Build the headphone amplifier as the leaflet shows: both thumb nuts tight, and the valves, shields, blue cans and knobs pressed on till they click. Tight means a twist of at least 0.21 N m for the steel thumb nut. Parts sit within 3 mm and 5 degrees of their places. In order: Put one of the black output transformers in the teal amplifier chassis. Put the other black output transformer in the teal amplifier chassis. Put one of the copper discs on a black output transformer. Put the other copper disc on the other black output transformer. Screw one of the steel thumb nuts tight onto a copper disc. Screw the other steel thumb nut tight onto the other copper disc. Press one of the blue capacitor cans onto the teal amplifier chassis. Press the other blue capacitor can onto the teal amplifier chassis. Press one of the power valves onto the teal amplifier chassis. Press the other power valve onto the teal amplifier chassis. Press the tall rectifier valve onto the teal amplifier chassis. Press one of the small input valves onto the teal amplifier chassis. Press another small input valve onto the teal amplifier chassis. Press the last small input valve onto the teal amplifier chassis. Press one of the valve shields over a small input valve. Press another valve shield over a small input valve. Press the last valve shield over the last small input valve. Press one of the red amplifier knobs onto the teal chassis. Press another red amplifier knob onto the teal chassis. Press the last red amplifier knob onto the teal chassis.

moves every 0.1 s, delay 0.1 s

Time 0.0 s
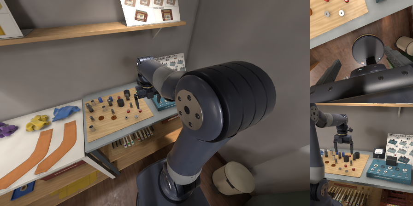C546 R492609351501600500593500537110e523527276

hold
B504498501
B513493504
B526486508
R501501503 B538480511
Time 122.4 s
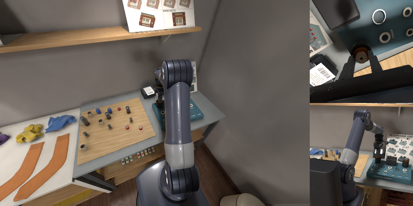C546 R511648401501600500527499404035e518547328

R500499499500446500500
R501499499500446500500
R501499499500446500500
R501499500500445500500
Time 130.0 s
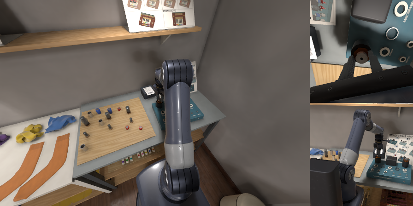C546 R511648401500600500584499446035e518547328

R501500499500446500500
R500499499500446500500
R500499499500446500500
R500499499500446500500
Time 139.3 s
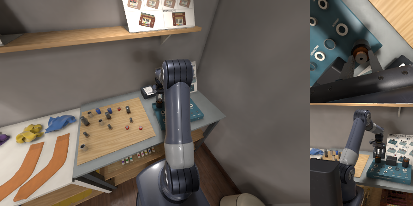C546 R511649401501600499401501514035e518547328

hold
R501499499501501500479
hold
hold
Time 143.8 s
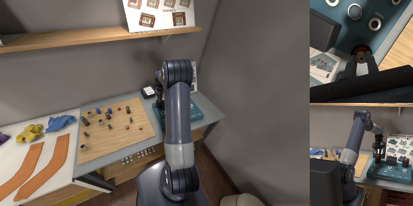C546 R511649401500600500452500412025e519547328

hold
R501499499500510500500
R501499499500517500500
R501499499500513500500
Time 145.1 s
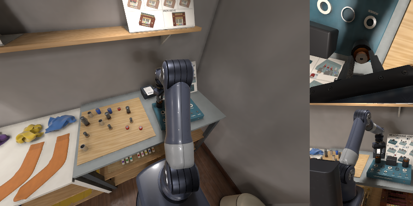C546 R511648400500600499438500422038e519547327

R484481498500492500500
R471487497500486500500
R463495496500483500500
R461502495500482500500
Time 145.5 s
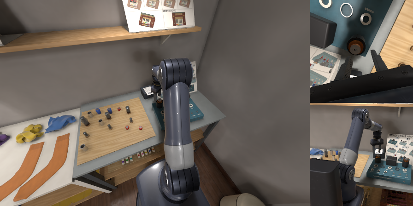C546 R502641400500600500450500413048e514545325

R461505495500482500500
R461506496500482500500
R462506496500482501500
R462506496500481501500
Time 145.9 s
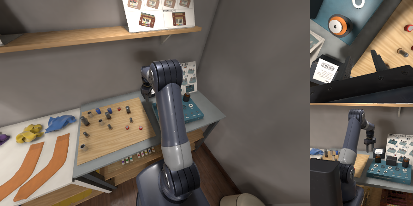C546 R485644398501600500476500403048e506548326

R462505496500481501500
R461506495500482500500
R462506495500482500500
R462505496500482501500
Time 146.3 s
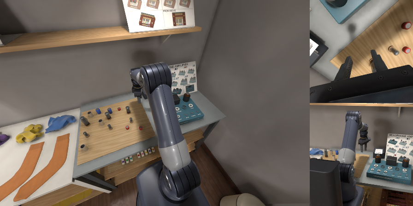C546 R468647397501600499504499400048e498552328

R463505496500482501500
R463506496500482500500
R462505496501482500500
R462505495500482501500
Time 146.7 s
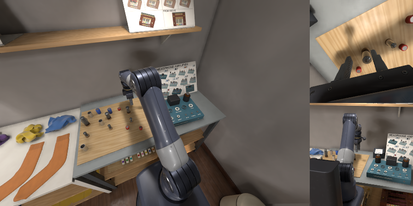C546 R451649395501600499531499405048e489558329

R462506495500482501500
R462506496500482500500
R462505496500482500500
R463505496500481501500
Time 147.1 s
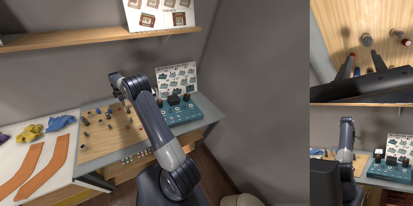C546 R434652394501600499556499417048e479566330

R463505496500481501500
R463506496500482501500
R464507496500483501500
R467508496501484500500
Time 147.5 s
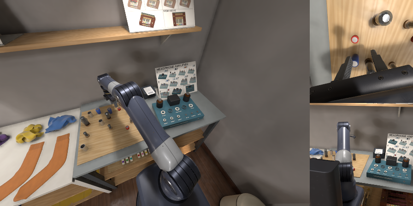C546 R417655392500600499577499436048e470578331

R476511497501488500500
R486512498500493501500
R495508499
hold
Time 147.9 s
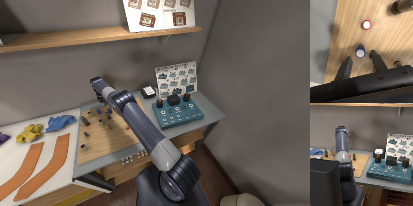C546 R408660391501600500586499449048e466586331

R501499500500500500500
hold
hold
hold
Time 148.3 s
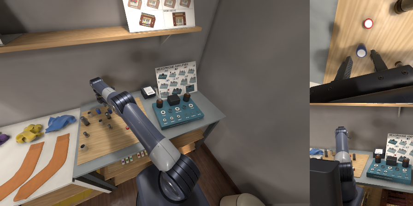C546 R407660392500600500586499449048e465587332

hold
R502499500
R503498500
hold
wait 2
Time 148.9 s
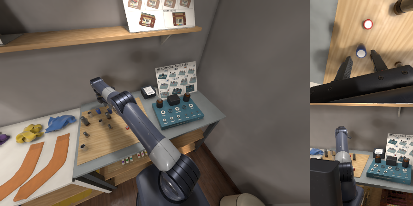C546 R408660392500600500586499449048e465586332

R501505499
R500512499
R500518500
R501519500
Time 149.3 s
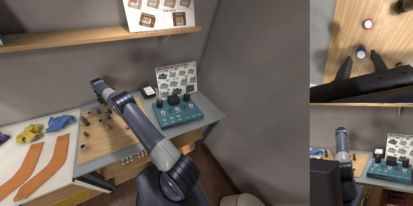C546 R408664392501600499586499449048e465589332

R502517500
R501513499
R501506499
hold
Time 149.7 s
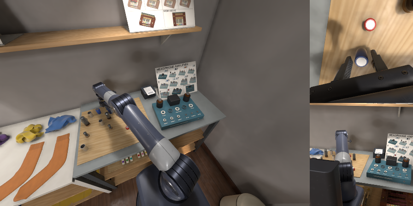C546 R408671392501600499586499449048e464591333

hold
R501499500500500500470
hold
hold
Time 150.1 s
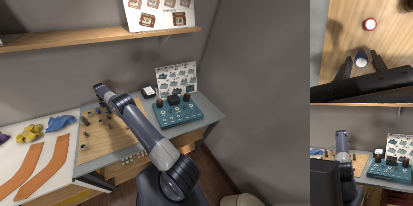C546 R408671392501600499586499449042e464591333

hold
hold
hold
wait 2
R501488499
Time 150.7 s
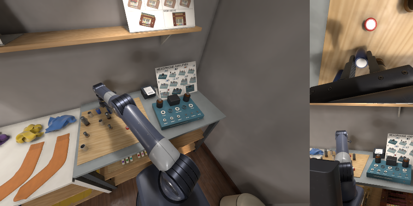C546 R408671392501600499586499449029e464591333

R503475499
R509463498500499500500
R517456497500497500500
R529457495500494500500
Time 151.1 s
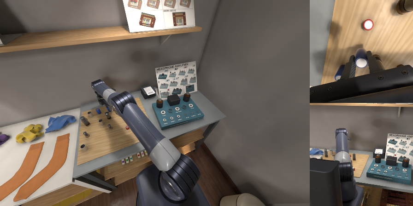C546 R410660391501600500587499450029e468581331

R540463493500493500500
R547472492500492500500
R552479492500490500500
R554486491500489500500
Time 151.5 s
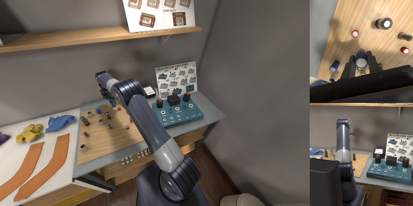C546 R424646389500600500591500459029e477564327

R555490491500490499500
R556494491499490499500
R556497491499490499500
R555499491500490500500
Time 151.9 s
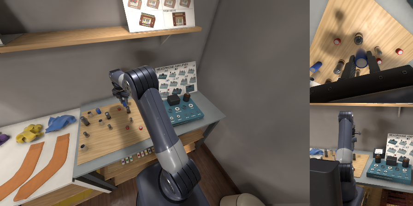C546 R451642385500600499597500476029e494547319

R556500491500489500500
R556501492500489499500
R556501492500490499500
R555501494500490500500
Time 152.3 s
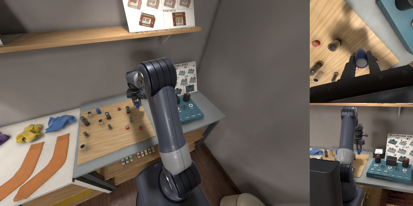C546 R475643381500600500600500492029e506540314

R556502495500489500500
R557502497500489499500
R556502500500490499500
R556502502500490499500
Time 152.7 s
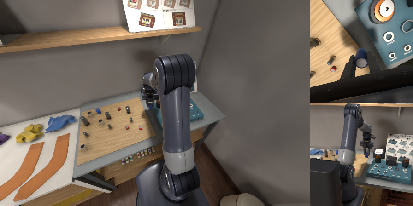C546 R499644380500600500600500508029e516537312

R556502504500489499500
R556502507500489499500
R555502509500490500500
R554502512501490500500
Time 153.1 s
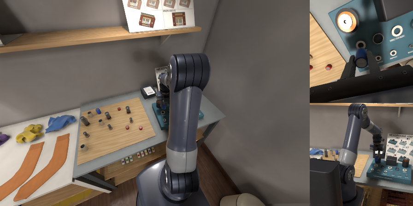C546 R524645382500600499597500524029e525537314

R553502515501490499500
R553502518500490499500
R552503520500490499500
R548508520500491499500
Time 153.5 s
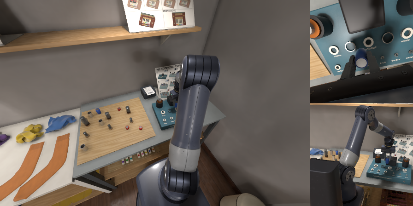C546 R544646388500600499593500537029e533540318

R541513518500492500500
R526517512501494500500
R512518506
R503511501
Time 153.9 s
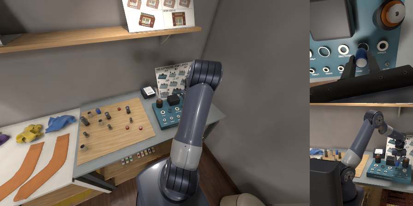C546 R562652395500600500587500548029e541549328

hold
hold
hold
hold
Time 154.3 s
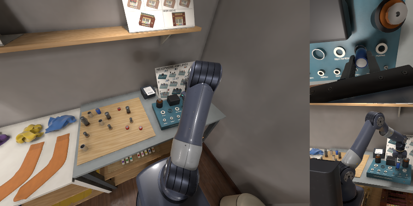C546 R562654396500600500588500548029e542549328

hold
R499500500
R498500500
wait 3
R500501499
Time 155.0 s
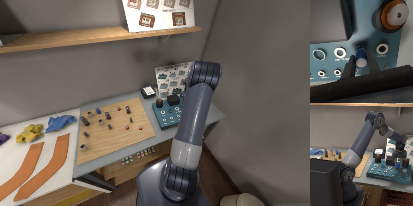C546 R562654396500600500588500548029e541549328

R499503498
R499505498
R499505499
R500505500
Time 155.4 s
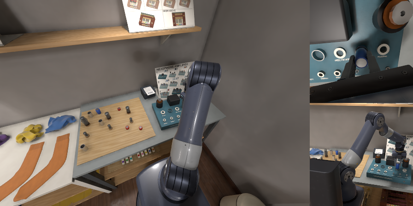C546 R562656395500600500588500548029e541549329

R500504500
R500504499
R500505499
R500505499
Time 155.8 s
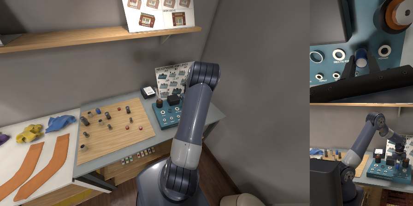C546 R562659396500600500588500548029e542550330

R500505499
R500506499
R500508499
R500510499
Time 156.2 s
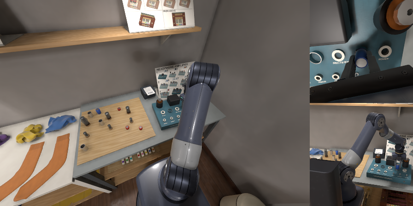C546 R562660396500600500588500548029e542551331

R500512499
R500500500
R500500499
hold
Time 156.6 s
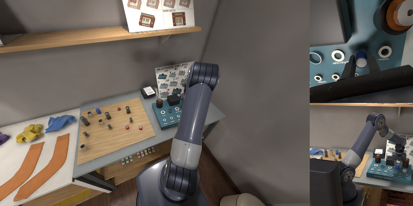C546 R562660396500600500588500548029e542551330

hold
hold
hold
R500500499500500500512
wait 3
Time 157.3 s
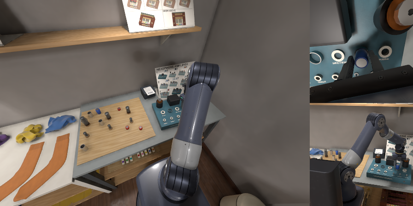C546 R562660396500600500588500548041e542551330

R499497499
R499490499
R500482498
R502473495
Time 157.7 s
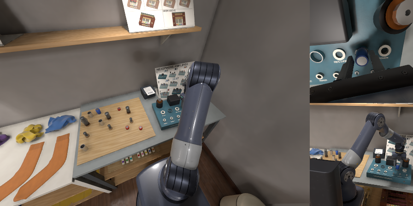C546 R561656395500600500588500548041e541549328

R505472489
R508488480
R511505474
R509511478
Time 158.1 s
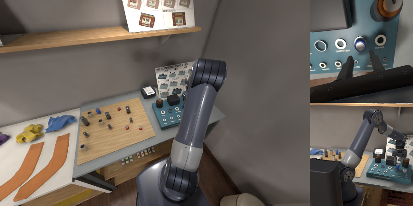C546 R565651388500600500588500548041e542544322

R506509485
R503505492
hold
hold
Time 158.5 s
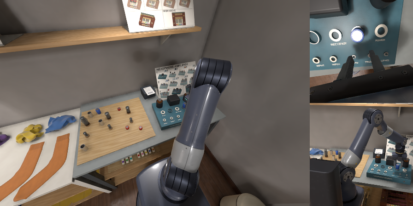C546 R566653384500600500588500548041e543543321

B500501500
B499510500
B498524500
R497499498 B497539500
B496549500
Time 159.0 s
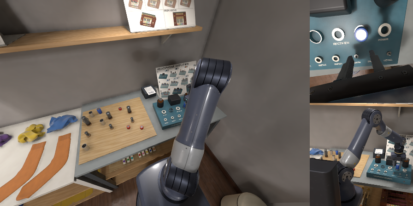C546 R566653384500600500588500548041e539544319

B496554500
B496554500
B496548500
B497538500
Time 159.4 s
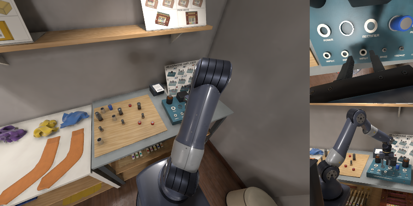C546 R566653384500600500588500548041e541544320

B498524500
hold
hold
hold
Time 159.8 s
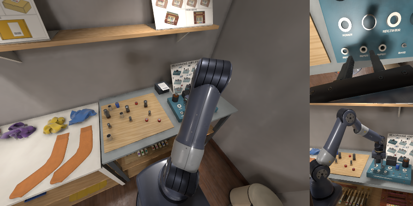C546 R567653384500600500588500548041e544543321

hold
R490499501500500500507
R479499503
R467499504501499500500
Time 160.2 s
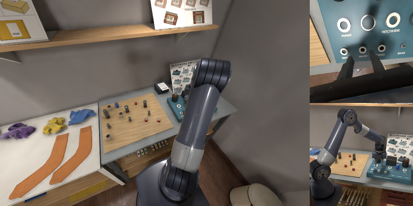C546 R565653384500600500588500548041e542544321

R457498506
R450497507
R449498507500499501500
R449498507
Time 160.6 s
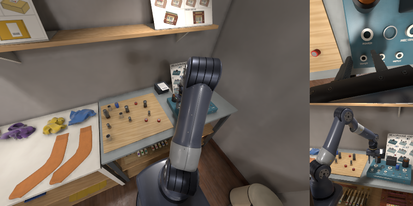C546 R544653387500600501587499549048e532542321

R449498508501499501500
R448498508
R447498507500499501500
R448498507500499501500
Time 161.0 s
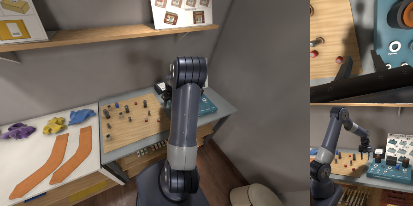C546 R522652391500600501586500550048e522543323

R449498508501499501500
R449498508501499501500
R449498507
R449498507501499501500
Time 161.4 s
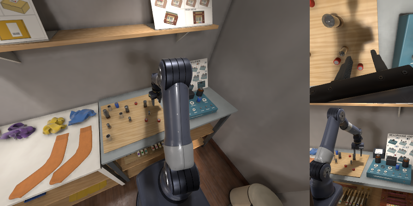C546 R502651394499600502586500552048e515545325

R448498507
R448498507501499501500
R449498508
R450498508500499501500
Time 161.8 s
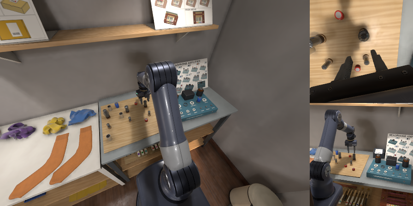C546 R476651398499600503585499553048e502551328

R448498508500498501500
R448498507
R449498507501499501500
R449498507
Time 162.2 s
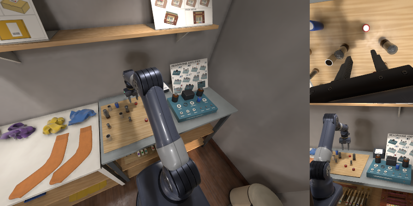C546 R453650402498600503584500554048e490560332

R449498507501499501500
R449501507501499501500
R451505507501499501500
R457513507
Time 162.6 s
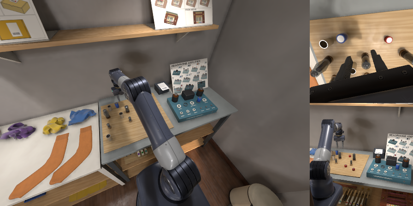C546 R431650406498600504583500555048e478576336

R466519507
R479521505
R492517502501499501500
R499509501
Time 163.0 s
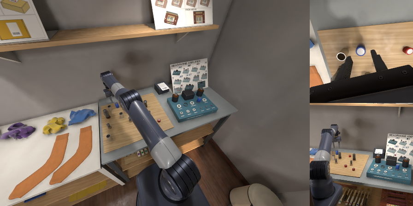C546 R418658408498600504583500555048e471591339

R501502500
hold
hold
hold
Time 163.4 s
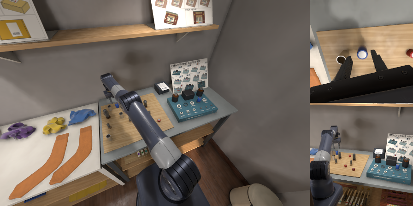C546 R417660408497600505583500556048e471592339

hold
R502499500
R503499500
hold
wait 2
